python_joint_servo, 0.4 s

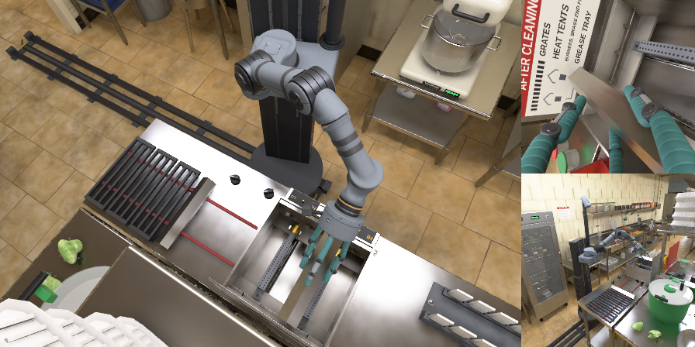R joints 8 -58 52 75 -82 61 -57, 724 258 1118, 73 -24 -63, -56 -74 -38, 66. Torso joints 891. Base. Camera 904 242 2072, -41 -18 -89, -26 96 -8
arm.servo_j([0.140, -1.019, 0.904, 1.316, -1.425, 1.070, -0.988])
arm.gripper.move(0.066)
torso.move(0.891)
base.move(0.000, 0.000, 0.000)

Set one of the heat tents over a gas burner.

arm.servo_j([0.052, -0.946, 1.010, 1.204, -1.439, 1.076, -0.978])
arm.gripper.move(0.057)
